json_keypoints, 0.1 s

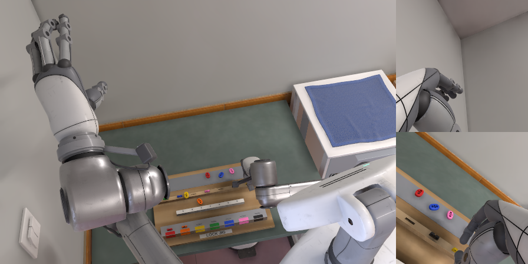R 511 -261 48, 0 1 -100, 85 -53 -1, 4, tips 17 36 122, 18 66 123, 7 47 80, -11 43 71. L 503 145 853, 76 -62 -17, -35 -18 -92, 104, tips 9 10 133, 25 -112 135, 6 -113 135, -11 -113 131. Base. Camera -7 313 1235, 52 -39 -76, -66 -75 -8
{"right": {"points": [511.4, -262.4, 168.5, 500.8, -255.1, 48.6, 521.0, -267.8, 48.4], "thumb": [17.3, 36.1, 122.1], "index": [18.4, 65.6, 123.4], "middle": [7.2, 46.7, 79.7], "ring": [-11.0, 43.4, 71.0]}, "left": {"points": [411.3, 219.8, 873.0, 481.3, 133.7, 796.0, 524.9, 156.6, 909.5], "thumb": [8.8, 9.9, 133.1], "index": [24.9, -112.4, 134.9], "middle": [6.5, -112.6, 135.3], "ring": [-11.3, -113.2, 131.3]}, "base": [0.0, 0.0, 0.000]}

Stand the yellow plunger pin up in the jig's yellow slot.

{"right": {"points": [511.2, -268.2, 168.2, 500.5, -261.2, 48.3, 521.1, -274.2, 48.1], "thumb": [17.1, 36.3, 122.1], "index": [18.3, 66.1, 123.5], "middle": [7.1, 46.6, 79.8], "ring": [-11.0, 43.2, 70.8]}, "left": {"points": [411.6, 220.3, 872.8, 481.6, 134.2, 795.9, 525.3, 157.2, 909.3]}}
